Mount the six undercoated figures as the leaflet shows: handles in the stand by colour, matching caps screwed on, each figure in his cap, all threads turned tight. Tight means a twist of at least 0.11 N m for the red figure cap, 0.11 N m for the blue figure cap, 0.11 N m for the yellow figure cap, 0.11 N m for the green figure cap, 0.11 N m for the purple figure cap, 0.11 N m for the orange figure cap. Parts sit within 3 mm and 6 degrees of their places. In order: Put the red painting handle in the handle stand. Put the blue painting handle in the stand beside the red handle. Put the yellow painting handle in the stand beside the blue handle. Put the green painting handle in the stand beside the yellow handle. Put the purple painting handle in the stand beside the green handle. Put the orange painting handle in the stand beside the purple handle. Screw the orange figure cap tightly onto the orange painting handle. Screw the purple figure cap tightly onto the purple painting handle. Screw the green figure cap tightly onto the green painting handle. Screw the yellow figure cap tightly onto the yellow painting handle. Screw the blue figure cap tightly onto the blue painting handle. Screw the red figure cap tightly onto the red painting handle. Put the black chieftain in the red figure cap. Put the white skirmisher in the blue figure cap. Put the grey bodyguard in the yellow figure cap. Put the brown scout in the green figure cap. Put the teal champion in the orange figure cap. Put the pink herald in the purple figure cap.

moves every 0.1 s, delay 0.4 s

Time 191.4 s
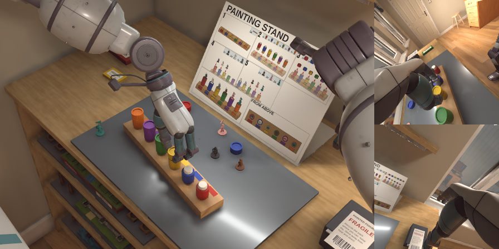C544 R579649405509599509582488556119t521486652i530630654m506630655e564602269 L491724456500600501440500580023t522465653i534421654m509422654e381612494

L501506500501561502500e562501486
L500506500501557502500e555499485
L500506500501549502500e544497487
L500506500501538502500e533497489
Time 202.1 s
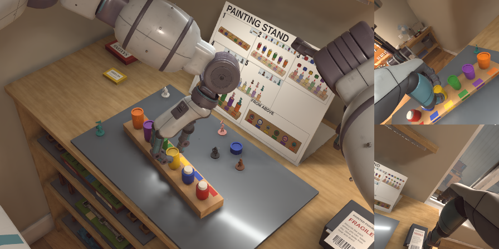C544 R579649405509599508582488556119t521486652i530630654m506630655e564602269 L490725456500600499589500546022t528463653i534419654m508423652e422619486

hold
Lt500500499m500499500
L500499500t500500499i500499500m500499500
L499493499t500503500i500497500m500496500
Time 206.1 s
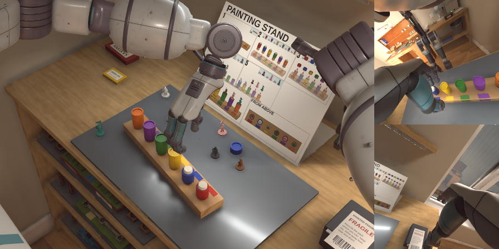C544 R579649405509599508582488556119t521486652i530630654m506630655e564602269 L500714460499600500548501588055t522480653i534404655m509404654e410640486

L528512515500454498500e481503503
L528516515500455498500e483504502
L529521514501456498500e487506500
L527527513501460498500e494508499
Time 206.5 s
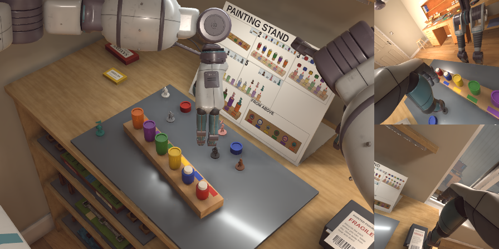C544 R579649405509599508582488556119t521486652i530630654m506630655e564602269 L511714466498600500485500599055t522480653i534404655m509404654e404644486

L525531512501466498500e499509498
L519530509500475498500e502509497
L514526506501483498500
L508517504501490498500
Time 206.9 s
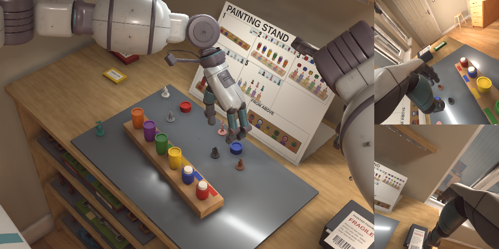C544 R579649405509599508582488556119t521486652i530630654m506630655e564602269 L523721471498600499429499571055t522480653i534404655m509404654e399646487

L504511502501495499500
L501506501501498499500
L501503500
hold
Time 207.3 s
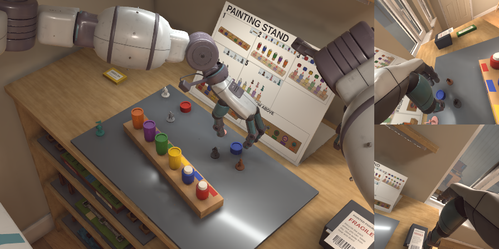C544 R579649405509599508582488556119t521486652i530630654m506630655e564602269 L531732475498600499408499540055t522480653i534404655m509404654e400649486

hold
hold
hold
hold
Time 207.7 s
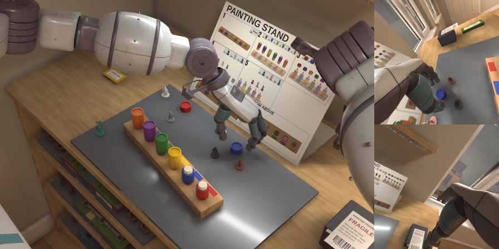C544 R579649405509599508582488556119t521486652i530630654m506630655e564602269 L533735476500600500406500535055t522480653i534404655m509404654e401650485

L500506500t500494500i500504500m500503500
L500511500t500491500i500507500m500507500
L500516500t500489500i500510500m500510500
L500514501500499500500t500489500i500511500m500511500
L500510500t500490500i500511500m500511500
L500506500500500500500t500491500i500506500m500511500
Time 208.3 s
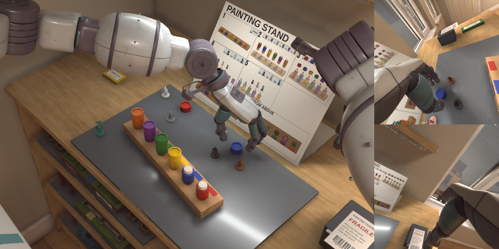C544 R579649405509599508582488556119t521486652i530630654m506630655e564602269 L533736476500600500407500536050t522477653i534407655m509406654e401650485

Lt500501500i500501500m500501500
Lt500495498i499503499m500501498
Lt501488496i499506498m500504497
L500501500t501484495i499508497m500507497
